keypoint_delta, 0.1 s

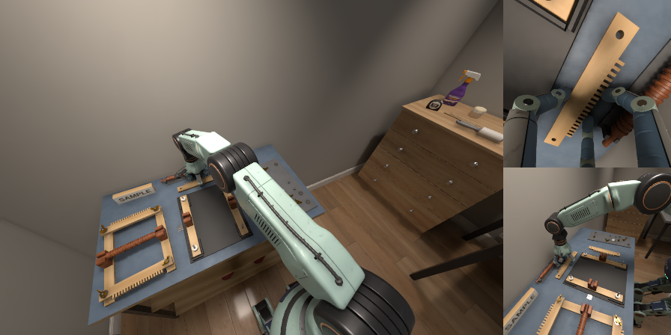R -259 695 546, 0 100 0, -42 0 91, 48, tips 0 -34 147, 26 16 147, -27 17 147. Base. Camera 710, 0 74 67, 100 0 0

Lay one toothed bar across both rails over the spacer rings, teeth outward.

R500500500492500518508500482t500512497i492494497m509493497 B500500500
